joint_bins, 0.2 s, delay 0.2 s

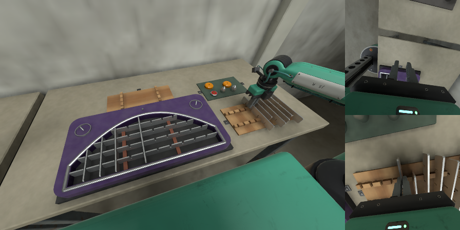R joints 86 90 -90 111 -91 86 21, 442 -535 883, 0 0 -100, 0 -100 0, 3. L joints 149 83 -121 113 -73 112 -58, 414 481 1107, 0 0 -100, 100 0 0, 22. Torso joints 559. Base. Head -17 50. Camera 127 -23 1345, 61 -19 -77, -29 -96 0

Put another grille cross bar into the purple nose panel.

132 128 135 128 132 138 128 0 128 128 128 128 128 128 128 50 128 128 128 128 128 128
